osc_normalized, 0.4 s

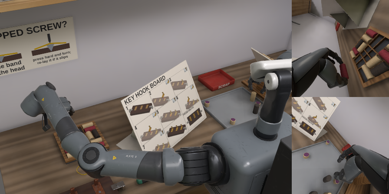R 474 -396 908, -2 2 -100, 93 37 -1, 19, tips 17 22 123, 26 71 125, 6 44 75, -13 40 66. L 686 468 885, 49 0 -87, -18 98 -10, 29, tips 16 -14 123, 26 -74 125, 6 -44 64, -13 -42 57. Base. Camera -441 627 1793, 72 -35 -60, -43 -90 1

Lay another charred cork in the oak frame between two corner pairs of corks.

[-0.038, -0.093, -0.301, -0.013, -0.024, 0.008, 0.59, 0.000, 0.000, 0.000, 0.000, 0.000, 0.000, 0.000, 0.000, 0.000, 0.000, 0.000, 0.000, 0.016, 0.048, -0.265, 0.013, -0.003, -0.002, 0.71, 0.000, 0.000, 0.000, 0.000, 0.000, 0.000, 0.000, 0.000, 0.000, 0.000, 0.000, 0.000, 0.000, 0.000, 0.000]
